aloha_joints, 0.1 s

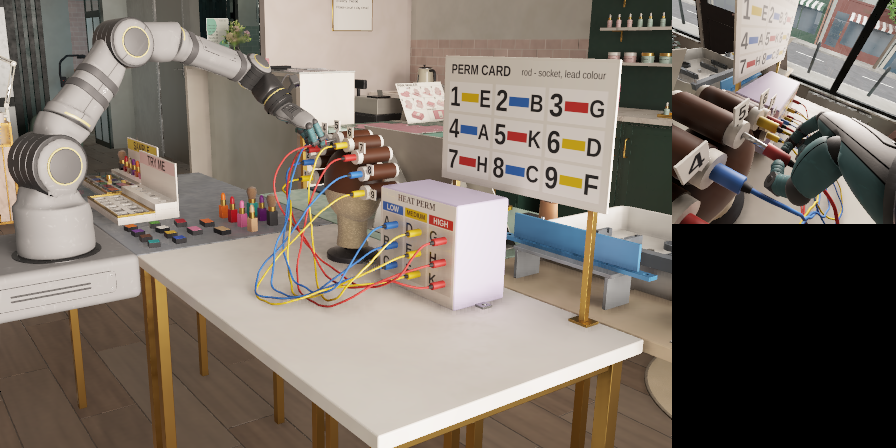R joints -19 33 -6 75 136 -65 -48, 617 12 260, 47 -1 -88, -3 -100 0, 3, tips 16 27 90, 16 49 92, 6 37 53. Torso joints 580. Base. Camera -204 -1298 486, 53 81 -25, 83 -55 0
[-0.326, 0.576, -0.106, 1.307, 2.366, -1.136, -0.832, 0.04, 0.016, 0.027, 0.090, 0.016, 0.049, 0.092, 0.006, 0.037, 0.053, 0.580, 0.000, 0.000, 0.000]

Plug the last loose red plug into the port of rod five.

[-0.322, 0.588, -0.105, 1.287, 2.368, -1.140, -0.838, 0.00, 0.016, 0.032, 0.088, 0.016, 0.045, 0.090, 0.006, 0.037, 0.053, 0.580, 0.000, 0.000, 0.000]
